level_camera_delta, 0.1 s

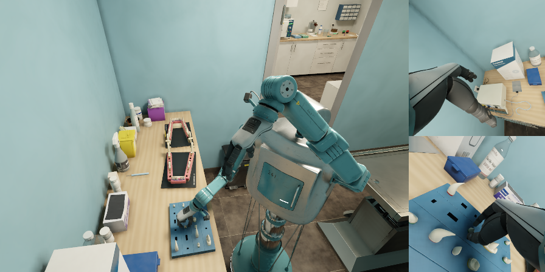R -108 1063 664, 0 100 1, -99 0 -17, 10, tips 15 29 125, 15 65 126, 7 43 74. L 94 415 446, -5 100 -5, 68 8 73, 96, tips 15 12 123, 21 -106 124, 4 -106 125. Base. Camera 1108, 0 58 81, 100 1 0

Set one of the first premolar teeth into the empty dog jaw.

R500506500500500500501t500500500i500500500m500500500 L500500500 B500500500
